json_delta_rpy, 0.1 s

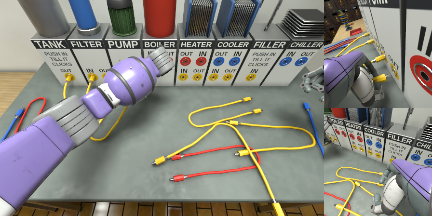R 420 -403 192, -26 42 -87, 96 17 -21, 16, tips 17 25 106, 17 69 108, 7 44 74, -10 41 66. L 618 107 42, 32 -1 -95, -5 -100 0, 3, tips 17 -34 106, 18 -59 109, 6 -46 61, -10 -44 54. Base. Head 0 52. Camera 143 0 501, 62 0 -79, 0 -100 0

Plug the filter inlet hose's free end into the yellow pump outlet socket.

{"left": {"position": {"x": 4.1, "y": 0.2, "z": -0.1}, "rotation": {"roll": 0.0, "pitch": 0.0, "yaw": 2.0}, "grip": 0.00}}
